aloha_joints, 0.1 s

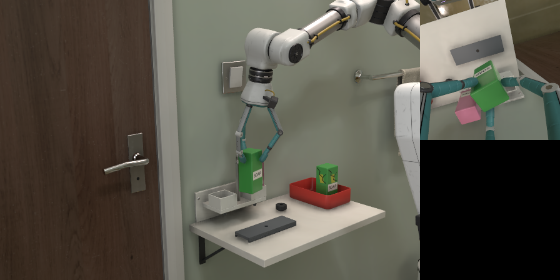R joints 132 5 -105 110 112 -68 51, 485 156 999, 16 4 -99, 67 73 14, 46, tips 0 -30 199, 24 14 199, -26 15 199. Torso joints 276. Camera -567 992 1351, 81 -55 -22, -57 -82 -3
[2.306, 0.083, -1.835, 1.916, 1.957, -1.185, 0.884, 0.26, 0.000, -0.030, 0.199, 0.024, 0.014, 0.199, -0.026, 0.015, 0.199, 0.276]

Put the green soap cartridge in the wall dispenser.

[2.274, -0.038, -1.863, 1.684, 1.964, -1.223, 0.963, 0.18, 0.000, -0.016, 0.195, 0.007, 0.004, 0.194, -0.008, 0.001, 0.193, 0.276]
